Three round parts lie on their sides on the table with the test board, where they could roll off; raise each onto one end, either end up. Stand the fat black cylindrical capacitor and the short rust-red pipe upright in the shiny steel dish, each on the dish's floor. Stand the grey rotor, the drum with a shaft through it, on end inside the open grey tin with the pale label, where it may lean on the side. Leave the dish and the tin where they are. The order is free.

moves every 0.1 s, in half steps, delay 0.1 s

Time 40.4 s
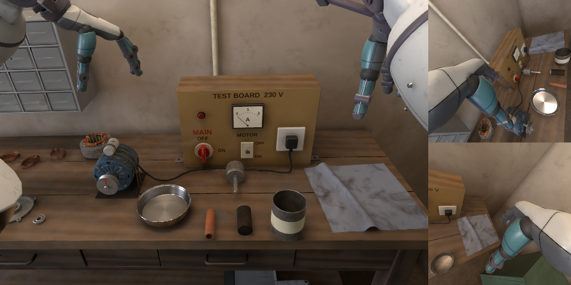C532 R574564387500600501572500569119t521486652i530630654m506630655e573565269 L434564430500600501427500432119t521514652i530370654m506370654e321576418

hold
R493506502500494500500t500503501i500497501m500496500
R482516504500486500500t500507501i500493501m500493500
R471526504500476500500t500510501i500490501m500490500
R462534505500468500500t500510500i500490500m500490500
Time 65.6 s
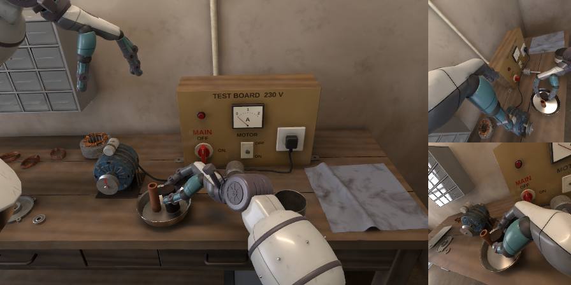C532 R464639411414552502502500600032t522531653i530583654m506583654e555643281 L434564430500600501427500432119t521514652i530370654m506370654e321576418

hold
hold
hold
hold
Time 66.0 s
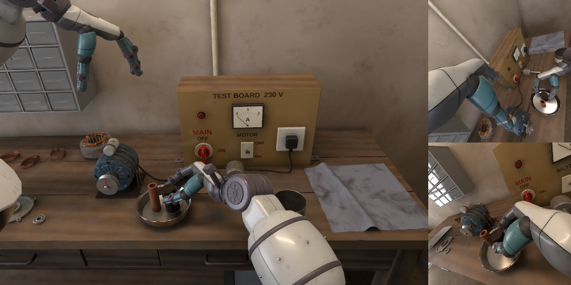C532 R464639411414552502502500600032t522531653i530583654m506583654e555643281 L434564430500600501427500432119t521514652i530370654m506370654e321576418

hold
Rt501523494i499486496m500492497
Rt500507499i500496499m500498499
Rt500499500i500501500m500501500
hold
Ri500501500m500501500
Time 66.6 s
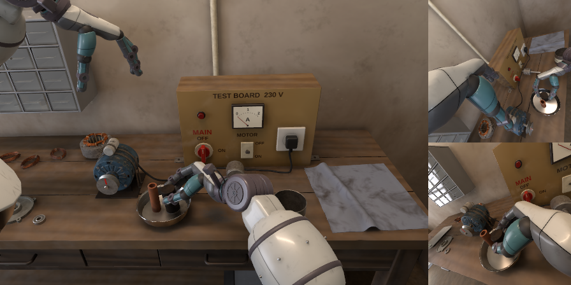C532 R464639411414552502502500600035t522529653i530584655m506584654e555643281 L434564430500600501427500432119t521514652i530370654m506370654e321576418

Rt500500499m500501500
Rt500497500i500503500m500503500
Rt500494500i500507500m500507500
Ri500507500
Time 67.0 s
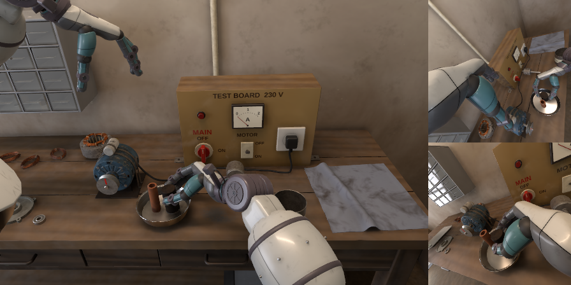C532 R464639411414552502502500600038t522528653i530586655m506586655e555643281 L434564430500600501427500432119t521514652i530370654m506370654e321576418

Rt500497500i500504500
Rt499500500m500501500
hold
Rt500501500
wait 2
R519480501t500498500i500502500m500502500
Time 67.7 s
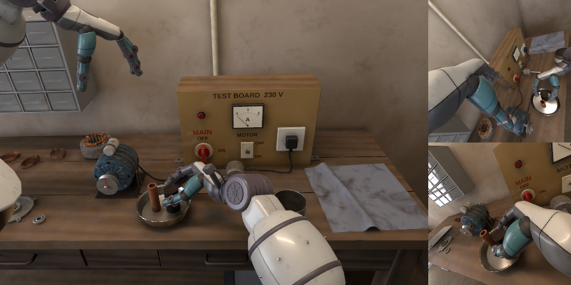C532 R464639411414552502502500600048t521524653i530592655m506592655e555643281 L434564430500600501427500432119t521514652i530370654m506370654e321576418

R539458500498498499500t500494500i500506500m500505500
R551434500498492495500t500491500i500509500m500508500
R549420501500484489500t500490500i500510500m500510500
R540420507502476484500t500491500i500508500m500509500
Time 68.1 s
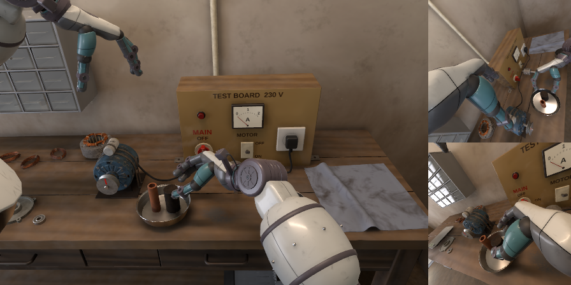C532 R473629411416554498498500600062t521517653i530600655m506599655e558638282 L434564430500600501427500432119t521514652i530370654m506370654e321576418

R528436511501472479500e506430553
R522454517503470480500e497436559
R522470521504470478500
R521482523506470479500
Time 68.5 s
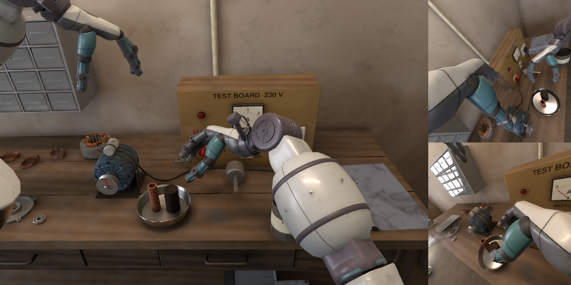C532 R479617412426566483478500598076t521510653i530606655m506606655e559624293 L434564430500600501427500432119t521514652i530370654m506370654e321575418

R521486525506472479500
R521492525507472481500
R520494527510470480500
R520498527510470480500
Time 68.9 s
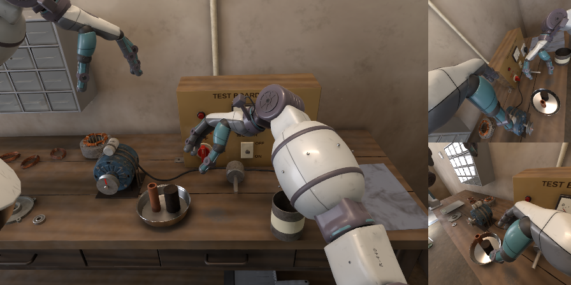C532 R485615417442577473457500590076t521510653i530606655m506606655e555615305 L434564430500600501427500432119t521514652i530370654m506370654e321576418

R520498527510470480500
R521500525512470481500
R521500525513472482500
R521502525515472484500
